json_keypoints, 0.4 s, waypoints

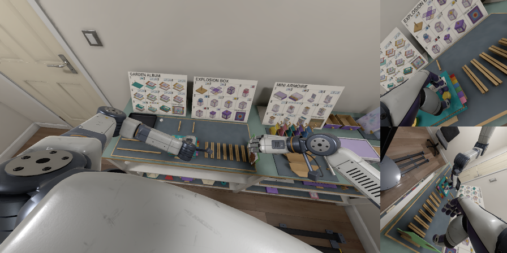R 469 -189 222, 35 7 -93, -25 97 -2, 60, tips 15 9 125, 21 84 125, 4 84 125, -12 85 122, -27 87 109. L 431 134 71, 0 0 -100, -97 -26 0, 16, tips 16 -31 124, 24 -63 125, 6 -63 125, -10 -42 59, -21 -40 54. Base. Head 21 55. Camera 117 26 771, 54 20 -82, 36 -93 0
{"right": {"points": [426.5, -196.9, 334.1, 478.7, -227.4, 223.0, 458.6, -150.2, 221.1], "thumb": [15.1, 9.3, 124.6], "index": [20.9, 83.9, 125.5], "middle": [3.9, 84.3, 125.5], "ring": [-12.5, 85.1, 121.9], "little": [-27.4, 86.8, 109.4]}, "left": {"points": [430.4, 134.2, 191.1, 413.0, 129.6, 71.0, 448.2, 138.9, 71.1], "thumb": [15.6, -31.5, 124.0], "index": [23.8, -63.0, 125.0], "middle": [6.5, -62.6, 125.1], "ring": [-9.6, -42.0, 59.3], "little": [-21.1, -40.4, 54.0]}, "base": [0.0, 0.0, 0.000], "head": [0.364, 0.958]}

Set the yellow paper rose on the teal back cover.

{"right": {"points": [426.2, -196.8, 334.3, 478.4, -227.0, 223.2, 458.4, -150.2, 221.3], "thumb": [15.2, 9.4, 124.6], "index": [20.9, 84.2, 125.5], "middle": [3.9, 84.5, 125.5], "ring": [-12.4, 85.4, 121.8], "little": [-27.0, 86.9, 109.3]}, "left": {"points": [430.4, 134.2, 188.0, 420.2, 131.4, 68.0, 441.1, 137.0, 68.1], "thumb": [15.6, -36.2, 122.9], "index": [23.0, -61.8, 125.2], "middle": [6.4, -59.7, 124.1], "ring": [-9.8, -42.1, 59.6], "little": [-20.7, -40.4, 54.0]}, "head": [0.363, 0.958]}
